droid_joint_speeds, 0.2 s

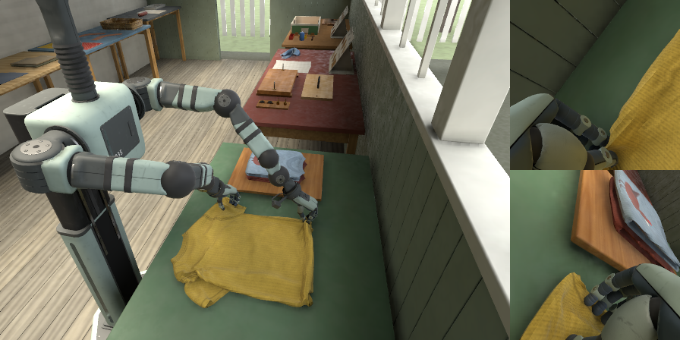R joints 83 -10 57 91 26 30 -61, 361 178 813, 2 1 -100, 49 87 2, 32, tips 12 15 104, 18 60 105, 3 60 105, -11 58 103. L joints 91 8 35 59 22 11 -25, 667 139 825, 7 0 -100, -100 1 -7, 0, tips 12 -29 105, 18 -42 105, 3 -42 106, -10 -38 102. Torso joints 786. Base. Camera 676 -679 1610, -19 80 -58, 98 22 -2

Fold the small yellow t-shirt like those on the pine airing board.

[0.01, 0.03, -0.01, 0.06, -0.01, 0.03, 0.00, 0.70, -0.001, 0.007, 0.000, 0.000, -0.010, 0.000, 0.000, -0.011, 0.000, 0.000, -0.017, 0.000, 0.00, 0.00, 0.00, 0.00, 0.00, 0.00, 0.00, 1.00, 0.000, 0.000, 0.000, 0.000, 0.000, 0.000, 0.000, 0.000, 0.000, 0.000, 0.000, 0.000, 0.000, 0.000, 0.000, 0.00]
